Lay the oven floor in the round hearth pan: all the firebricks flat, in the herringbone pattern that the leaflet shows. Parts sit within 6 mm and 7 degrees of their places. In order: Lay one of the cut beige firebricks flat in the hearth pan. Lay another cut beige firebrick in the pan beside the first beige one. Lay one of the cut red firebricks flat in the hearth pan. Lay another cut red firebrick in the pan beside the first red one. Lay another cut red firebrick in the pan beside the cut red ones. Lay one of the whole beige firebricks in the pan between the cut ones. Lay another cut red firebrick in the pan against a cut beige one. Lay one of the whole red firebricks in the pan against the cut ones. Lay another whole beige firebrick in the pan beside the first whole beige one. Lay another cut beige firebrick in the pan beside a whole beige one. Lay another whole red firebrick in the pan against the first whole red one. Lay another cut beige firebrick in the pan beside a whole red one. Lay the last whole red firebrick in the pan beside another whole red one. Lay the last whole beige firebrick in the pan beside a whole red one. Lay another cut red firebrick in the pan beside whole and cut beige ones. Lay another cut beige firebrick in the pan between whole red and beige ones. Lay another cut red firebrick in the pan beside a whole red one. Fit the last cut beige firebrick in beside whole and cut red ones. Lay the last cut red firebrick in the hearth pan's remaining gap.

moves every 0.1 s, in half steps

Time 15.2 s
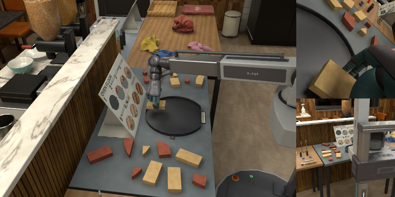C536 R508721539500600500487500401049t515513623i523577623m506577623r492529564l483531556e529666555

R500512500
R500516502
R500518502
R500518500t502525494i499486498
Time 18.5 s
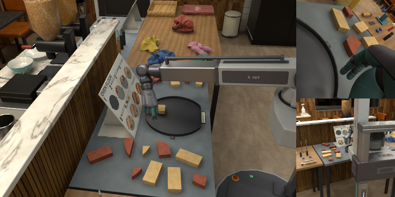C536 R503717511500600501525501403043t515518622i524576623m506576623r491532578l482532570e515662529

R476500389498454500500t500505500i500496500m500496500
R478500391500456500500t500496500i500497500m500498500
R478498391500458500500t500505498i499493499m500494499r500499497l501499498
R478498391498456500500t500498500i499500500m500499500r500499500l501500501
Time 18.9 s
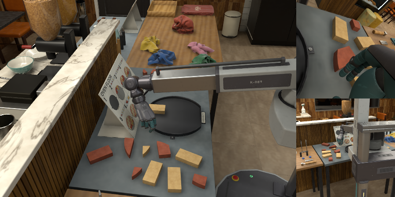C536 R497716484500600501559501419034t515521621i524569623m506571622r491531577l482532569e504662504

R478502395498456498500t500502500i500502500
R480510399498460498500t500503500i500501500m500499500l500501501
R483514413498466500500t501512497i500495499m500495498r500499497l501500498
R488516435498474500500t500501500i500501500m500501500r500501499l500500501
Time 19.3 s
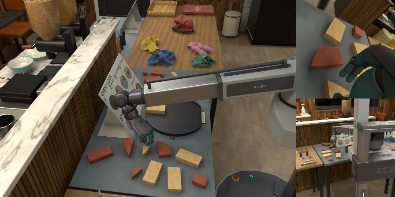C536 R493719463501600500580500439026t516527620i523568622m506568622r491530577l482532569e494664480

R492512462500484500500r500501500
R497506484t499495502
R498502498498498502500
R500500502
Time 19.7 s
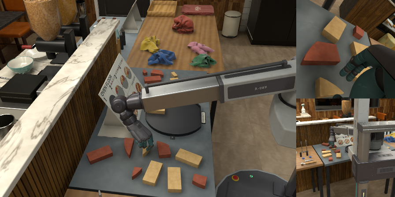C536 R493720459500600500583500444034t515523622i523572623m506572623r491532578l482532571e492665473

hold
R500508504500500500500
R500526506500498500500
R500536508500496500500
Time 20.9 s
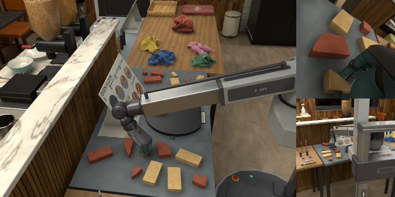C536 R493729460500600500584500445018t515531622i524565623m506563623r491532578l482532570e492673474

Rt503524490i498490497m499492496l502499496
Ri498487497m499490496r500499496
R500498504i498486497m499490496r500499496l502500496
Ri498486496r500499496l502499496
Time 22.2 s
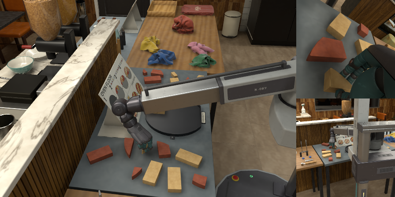C536 R493723461500600500583500444015t515533621i523565623m506562622r492529566l483531557e492670474

R504438534500534498500r500500497l500501500
R509460557500554498500
R510484573500572500500
R512498581498580500500
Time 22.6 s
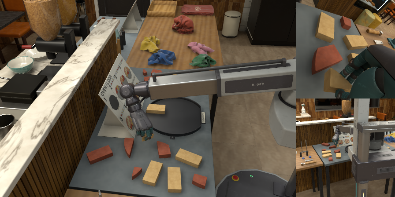C536 R494716473501600500551500414015t515533621i523565623m506562622r492529564l483531557e500662491

R513500583498582500500
R513500583500580500500
R513498583500580500500
R512498581500582502500
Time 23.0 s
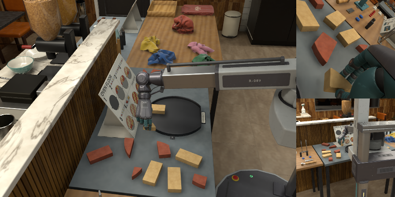C536 R497716491501600499493499400015t515533621i523565623m506562622r492529564l483531557e516662511

R512500581500582502500
R514500581502580500500
R514500581502580500500
R514500581502580500500
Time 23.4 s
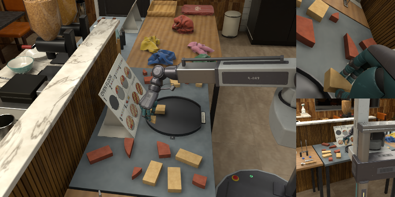C536 R500716508501600499437500422015t515533621i523565623m506562622r492529564l483531557e535661523

R513502583500582500500
R514500581502582500500
R512500581502580500500
R512500581502580500500
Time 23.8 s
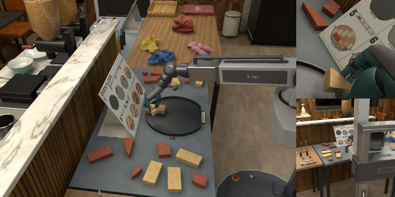C536 R502716523501600498407500465015t515533621i523565623m506562622r492529564l483531557e549661527

R512502581504582500500
R512500579504580500500
R512502579502580500500t502520492i498486496
R512506579502578500500
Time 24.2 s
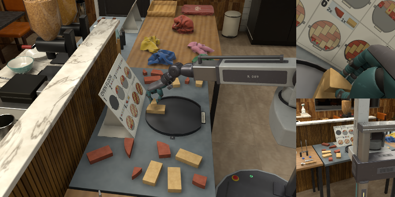C536 R505717542499600498405500531015t515533621i523564623m506562622r492529564l483531557e555661527

R510510573504574498500
R507512558504562498500
R504510544504546498500
R503508524502524498500
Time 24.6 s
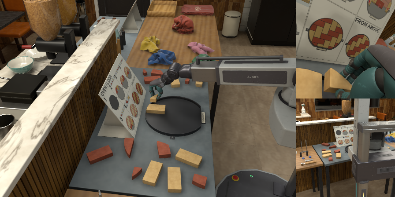C536 R507719553499600499425500566015t515533621i523564623m506562622r492529564l483531557e553663528

R500504508
hold
hold
R500500502502500500500
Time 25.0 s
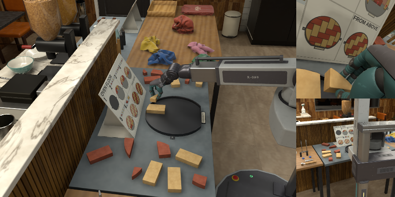C536 R507719554500600500426500567015t515533621i523564623m506562622r492529564l483531557e552663528

hold
R500500502500496500500
R498502502500492500500
R498504504500488500500
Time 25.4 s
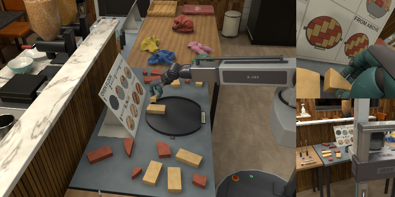C536 R507719554499600500423499564015t515533621i523564623m506562622r492529564l483531557e553663528

R498506504500488500500
R498506504500488500500
R498506504500486500500
R498506504500490500500
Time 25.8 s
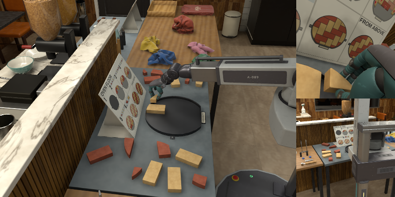C536 R506720554499600500417499556015t515533621i523564623m506562622r492529564l483531557e553664531

R500510502
R500514500498498500500
R500518500
R500520502500500500500
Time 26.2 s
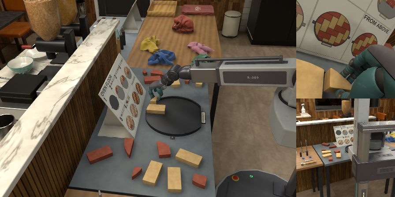C536 R506724554500600500417500555015t515533621i523564623m506562622r492529564l483531557e553667532

R500522502
R498518500
R496510500
R496504500
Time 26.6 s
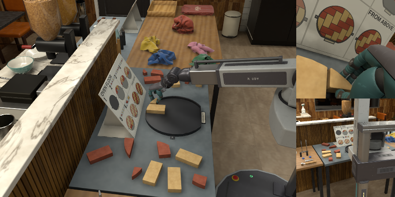C536 R506727554499600500417500555015t515533621i523564623m506562622r492529564l483531557e553670532

hold
hold
hold
Rt501510497i499493499m500496499r500500499
Rt501500500i500501500m501500500r500500501
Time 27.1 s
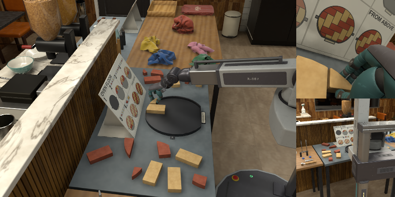C536 R506727554499600500417500555016t514533621i523565623m506563622r492529564l483531557e553670531

Rt500499500m500501500r499500500
Rr500500499
Rt500500499i500501500m499501500r500500499
Rt500499500m500501500
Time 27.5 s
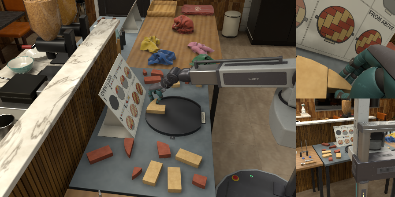C536 R506727554499600500417500555019t515531621i523567623m506564622r492529565l483531557e553670531

Rt500497500i500503500m500503500
Rt500498500i500502500m500502500
Rt500497500m500502500r500500503l500499504
Rm500502500r500501507l500500504
Rt500496501i500501500m500504501r499501505l499500507
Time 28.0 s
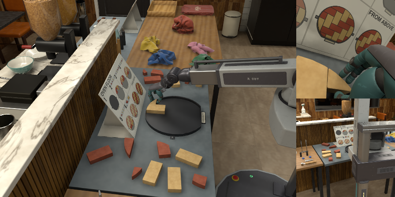C536 R506727554499600500417500555025t514528621i523569623m506567622r492529568l483531560e553670531

Rr499500503
R500490500i501501500r499501503l500500506
R500472500r500501503l501501505
R501458486500508500500t501497500i500503500m501503500r500501503l501501505
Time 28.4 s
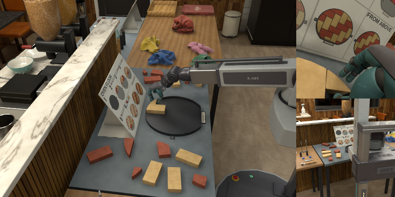C536 R506724554499600500417500555030t514525622i524570623m506570623r491530574l482531566e553668531

R502452462500524500500t501494500i500506500m501506500r500501503
R506462428498546498500t500491500i500509500m500509500r500501503
R506482398498564498500t500489500i500510500m500510500l500501502
R509496382500574498500t500489500i500511500m500511500l500501502
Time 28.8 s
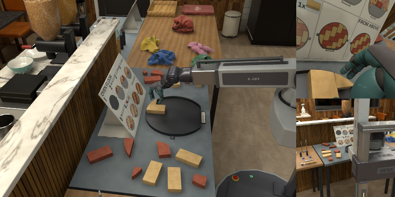C536 R507717540500600499437501578047t515517622i524579623m506579623r491531578l482532569e551661514

R509500378502578498500t500490500i500510500m500510500
R509502378500580498500
R509502378500580498500
R509502376500578498500
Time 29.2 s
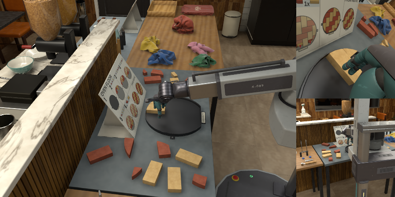C536 R509716514499600501491499600067t515507622i524589623m506589623r491532578l482532570e541661485

R509502376498578498500
R509502376496580498500
R509500378496580496500
R509502380496576496500
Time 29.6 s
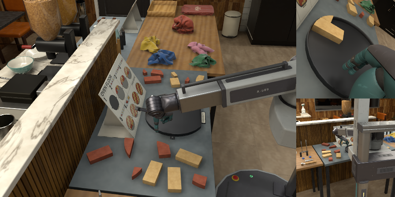C536 R512716487498600501547500588067t515506622i524589623m506589623r491532578l482532570e527662464

R508508382498574496500
R508514398498566498500
R504518422496550498500
R503516454496532498500
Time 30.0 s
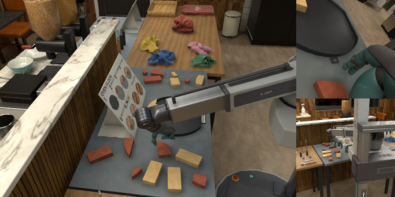C536 R513718467499600502580500560067t515506622i524589623m506589623r491532578l482532570e517664451

R501510480496514498500
hold
hold
hold
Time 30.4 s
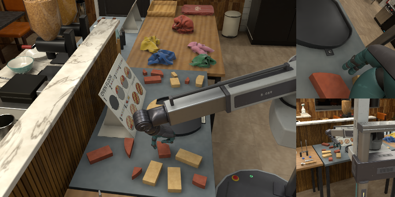C536 R514720463500600501585500552067t515506622i524589623m506589623r491532578l482532570e516665450

R500516506
R502532508500498500500
R502538506
R502534504t500503500m500499500
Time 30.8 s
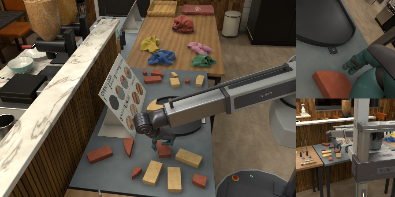C536 R514725464500600501585500553067t515506622i524589623m506589623r491532578l482532570e516670451

R500522502t500506500i500497500m500495500
R500512502t500509500i500493500m500492500
Rt500510500i500491500m500490500
Ri500490500m500493500
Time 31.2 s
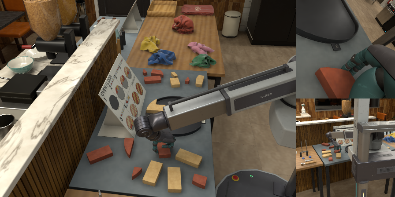C536 R514729464500600501585500553055t515513622i524583623m506583623r491532578l482532570e516673451

Rt500500499i499500500m500498499r500500499
Rt501510498i499497500m500494498r500499496l501499498
Rt502520496i499493500m500490497l501499496
Rt502522496i499490500m500488498r500499496l502499496
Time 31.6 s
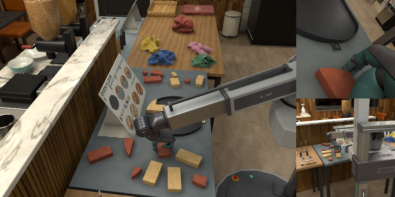C536 R514729464500600501585500553052t515514622i524581623m506582623r492531576l483531567e516673451

R500494502t501524495i499487499m500485497r500499496l502499496
R500480502t501523495r500499496l501500496
R500464504500496500500r500499496l501499496
R499446510500484500500t502524494i499490499r500499496l501499496
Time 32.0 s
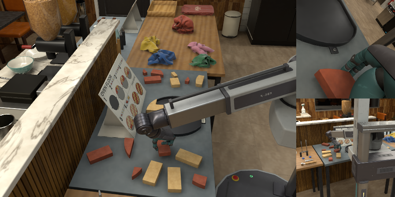C536 R514724464500600501583500555051t515514622i524580623m506581623r492530571l484530562e517669451

R499436516498470500500r500499496l501500496
R496456528500448500500
R496484538500430500500i499489499r500499496
R496500542500422500500r500500496l500500498
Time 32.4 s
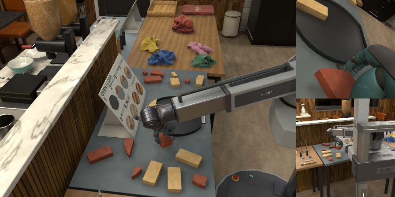C536 R514716469500600500560500580051t515514622i524580623m506581623r492529568l484531558e524661450

R496500544502422502500
R496500544502420502500r500500496
R496500544502420502500
R496498544500420502500
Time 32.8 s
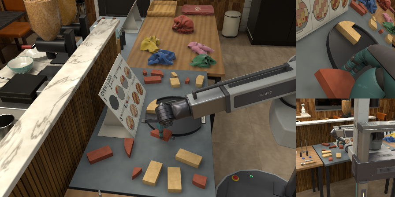C536 R512716479500600500498500600051t515514622i524580623m506581623r492528565l484530556e539661455

R496498542500420502500
R496500542500422502500
R496500542500422502500
R496498544500420502500
